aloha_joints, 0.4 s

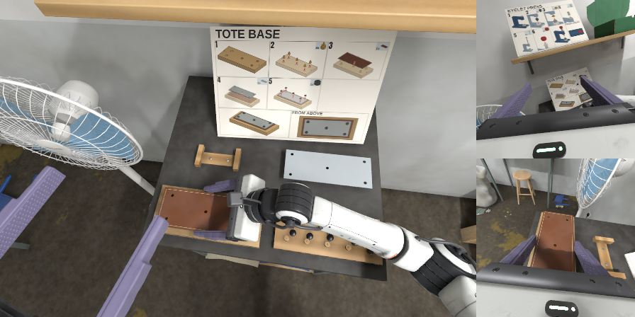R joints 48 16 -51 92 -125 61 -9, 551 86 59, 35 67 -66, 89 -46 0, 100. L joints 44 36 2 134 -113 73 8, 488 148 424, 75 -65 -7, -66 -75 -7, 128. Torso joints 370. Base. Camera 364 10 691, 42 -6 -90, -31 -95 -8
[0.764, 0.630, 0.033, 2.331, -1.975, 1.281, 0.145, 1.00, 0.832, 0.278, -0.898, 1.610, -2.183, 1.073, -0.162, 0.78, 0.370, 0.000, 0.000, 0.000]

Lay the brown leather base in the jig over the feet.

[0.764, 0.630, 0.033, 2.331, -1.974, 1.281, 0.145, 1.00, 0.816, 0.279, -0.905, 1.596, -2.187, 1.049, -0.177, 0.70, 0.370, 0.000, 0.000, 0.000]
